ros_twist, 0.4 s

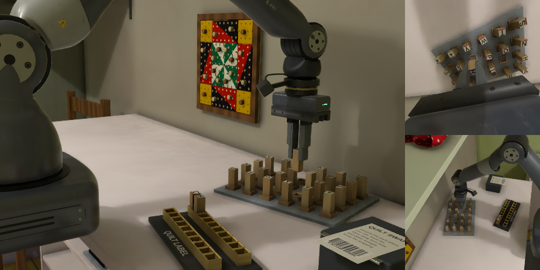R 602 -35 106, 0 0 -100, -15 99 0, 15. Base. Camera -77 -730 351, 53 82 -21, 84 -54 1

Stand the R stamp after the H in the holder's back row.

twist: {linear: {x: -0.152, y: -0.011, z: 0.012}, angular: {x: 0.01, y: 0.01, z: -1.25}}
gripper: {position: 0.000}
cmd_vel: {linear: {x: 0.000, y: 0.000}, angular: {z: 0.000}}
